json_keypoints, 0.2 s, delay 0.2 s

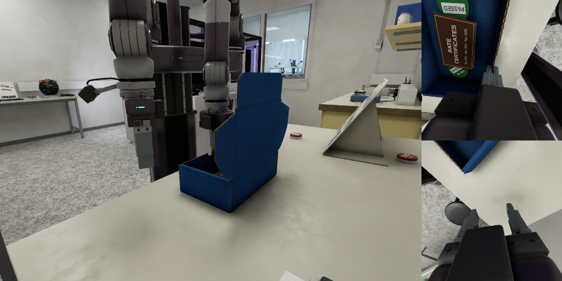R 380 -324 127, 0 0 -100, 97 -26 0, 64. L 319 -83 67, -1 1 -100, -97 -25 1, 3. Base. Camera 809 -464 283, -77 57 -28, 59 80 -2
{"right": {"points": [379.1, -323.8, 246.6, 338.9, -312.8, 126.5, 420.3, -334.5, 126.8]}, "left": {"points": [320.6, -83.7, 186.9, 308.5, -85.8, 67.0, 330.4, -80.2, 66.9]}, "base": [0.0, 0.0, 0.000]}

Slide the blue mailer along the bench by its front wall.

{"right": {"points": [379.3, -323.9, 246.6, 339.0, -312.9, 126.5, 420.4, -334.6, 126.7]}, "left": {"points": [329.4, -71.7, 188.1, 319.4, -73.8, 68.2, 339.1, -69.7, 68.1]}, "base": [0.2, -0.1, 0.000]}
